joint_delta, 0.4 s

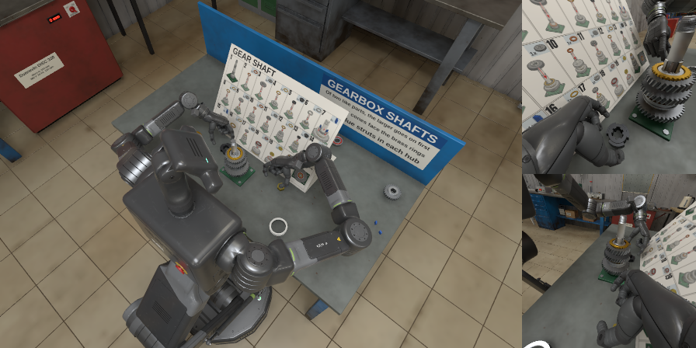R joints 72 30 -75 90 114 -76 -26, 374 -19 875, -51 1 -86, 1 100 0, 39, tips 15 10 115, 15 84 116, 6 44 74, -10 40 66, -21 40 59. L joints 17 53 -6 99 94 -77 -14, 410 290 836, -29 -41 -87, -81 59 0, 44, tips 15 -6 125, 15 -87 126, 6 -43 75, -10 -40 66, -22 -39 60. Torso joints 253. Base. Camera -97 -366 1924, 38 33 -86, 65 -76 -1

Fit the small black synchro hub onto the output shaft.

R500500500500500500500499t500500500i500500500m500500500r500500500l500500500 L478475482498471533490499t500500500i500500500m500500500l500500500 B500500500
